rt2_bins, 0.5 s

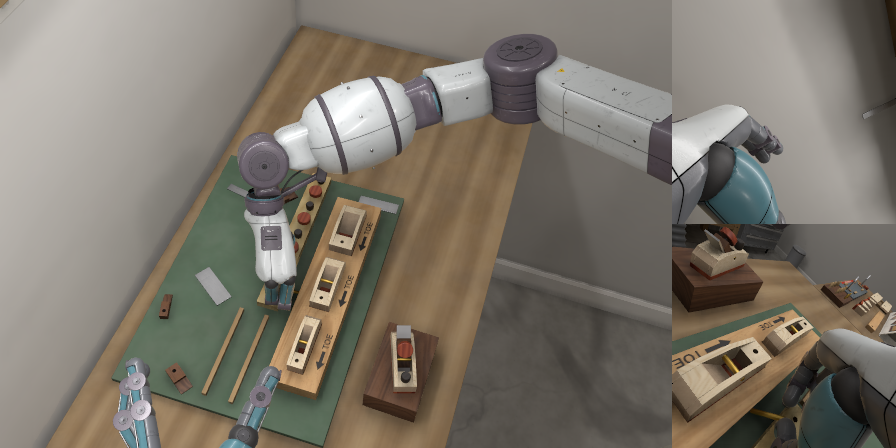R 697 -112 40, 3 -1 -100, -44 90 -3, 5, tips 24 40 134, 27 76 136, 9 54 93. L 610 221 428, 33 -93 17, -94 -34 1, 119, tips 22 14 152, 30 -130 154, 6 -130 154. Base. Camera 369 444 1130, 22 -54 -81, -92 -38 1

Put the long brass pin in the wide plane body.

0 128 129 120 130 127 132 246 128 128 128 128 128 128 128 128 128 128 128 128 128 128 128 0 128 128 128 128 128 128 128 128 128 128 128 128
